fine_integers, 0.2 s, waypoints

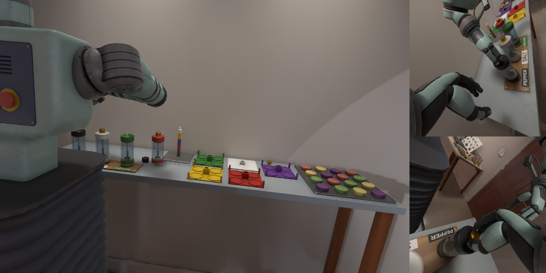R 379 116 1005, 0 -1 -100, -49 87 -1, 15, tips 12 25 104, 20 53 106, 5 53 106. L 369 261 1047, 0 0 -100, -77 64 0, 33, tips 13 -17 104, 20 -62 105, 6 -62 105. Base. Camera -521 -509 1244, 97 9 -24, 11 -99 8
37940,11552,100539,-7885,30394,-217,1472,1235,2537,10438,2012,5280,10562,516,5257,10565,36889,26102,104675,13314,-28410,-16,3252,1310,-1672,10450,2005,-6178,10545,583,-6191,10504,0,0,0

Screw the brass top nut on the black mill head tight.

37959,11604,100491,-1269,31389,-84,0,1425,3786,10076,1914,4753,10426,517,4569,10274,36895,26197,104643,13318,-28405,-17,3230,1323,-1617,10450,2025,-6189,10546,580,-6253,10540,-4,-16,-1
